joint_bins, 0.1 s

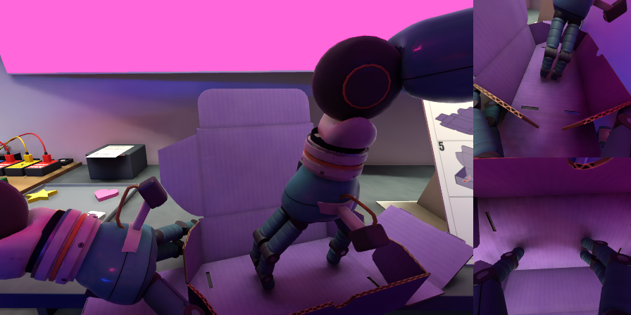R joints 84 49 -81 107 71 -71 -28, 455 -87 21, 16 8 -98, -30 95 2, 89, tips 0 -53 146, 12 52 147, -12 53 147. L joints 63 60 -80 115 68 -10 89, 416 15 30, 25 -83 -50, -94 -32 7, 126, tips 0 98 130, 12 -102 129, -12 -81 143. Torso joints 471. Base. Head 0 17. Camera 200 0 247, 96 0 -29, 0 -100 0

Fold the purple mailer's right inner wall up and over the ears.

128 128 128 128 128 128 128 190 128 128 128 128 128 128 128 128 128 131 129 123 128 133 134 125 255 128 122 131 128 133 131 128 136 131 128 128 128 128 128 128
